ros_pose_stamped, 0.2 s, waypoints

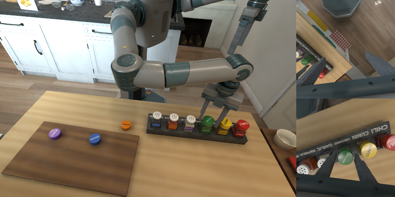R 657 -306 102, 0 0 -100, 99 14 0, 57. L 586 -17 318, 0 0 -100, 0 100 0, 128. Base. Camera 703 -799 593, -45 58 -68, 75 65 5
right_pose: {position: {x: 0.6568, y: -0.3059, z: 0.1017}, orientation: {x: -0.654, y: -0.756, z: 0.000, w: 0.000}}
right_gripper: {position: 0.0572}
left_pose: {position: {x: 0.5861, y: -0.0168, z: 0.3181}, orientation: {x: 0.000, y: -1.000, z: -0.001, w: 0.001}}
left_gripper: {position: 0.1280}
base: {forward: 0.0000, left: 0.0000, turn_left: 0.000}

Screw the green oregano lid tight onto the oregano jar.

right_pose: {position: {x: 0.6569, y: -0.3059, z: 0.1015}, orientation: {x: -0.655, y: -0.756, z: 0.001, w: 0.000}}
right_gripper: {position: 0.0172}
left_pose: {position: {x: 0.5861, y: -0.0168, z: 0.3180}, orientation: {x: 0.000, y: -1.000, z: -0.001, w: 0.001}}
